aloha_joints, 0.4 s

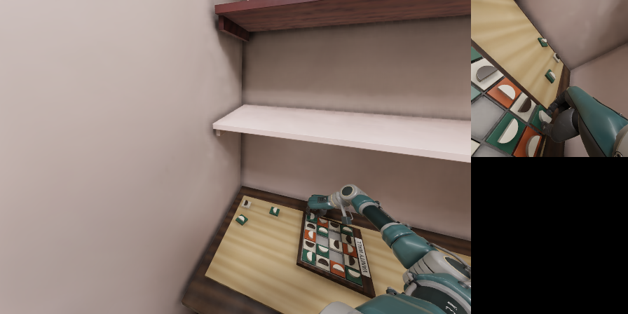R joints -35 63 39 64 105 -59 -86, 324 -677 67, 11 -21 -97, 89 46 0, 6, tips 16 31 124, 16 60 125, 7 45 63, -10 43 55, -22 42 51. Torso joints 765. Base. Camera 123 -61 692, 70 -52 -49, -60 -80 0
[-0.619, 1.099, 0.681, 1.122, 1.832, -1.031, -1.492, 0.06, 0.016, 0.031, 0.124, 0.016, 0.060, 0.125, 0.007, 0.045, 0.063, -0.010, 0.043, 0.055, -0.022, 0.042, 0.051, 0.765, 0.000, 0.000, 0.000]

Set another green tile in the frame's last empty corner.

[-0.581, 1.094, 0.639, 1.095, 1.835, -1.022, -1.514, 0.00, 0.017, 0.042, 0.121, 0.018, 0.049, 0.122, 0.007, 0.045, 0.063, -0.011, 0.044, 0.055, -0.022, 0.041, 0.051, 0.765, 0.000, 0.000, 0.000]
